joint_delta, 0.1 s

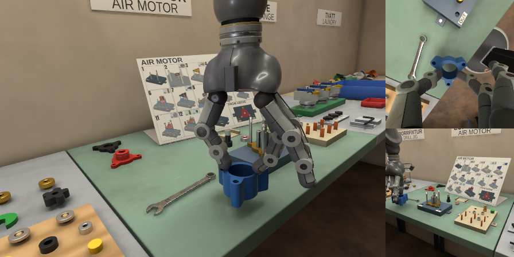R joints -29 41 -6 130 22 11 149, 412 150 88, 0 0 -100, -88 -47 0, 33, tips 0 -29 175, 30 97 175, 0 27 178, -30 97 175. Torso joints 937. Base. Camera 180 424 250, 76 -58 -28, -62 -78 -7

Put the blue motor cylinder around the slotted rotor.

R503436458513463565466485t500524491i500498501m500465485r500498502 B500500500
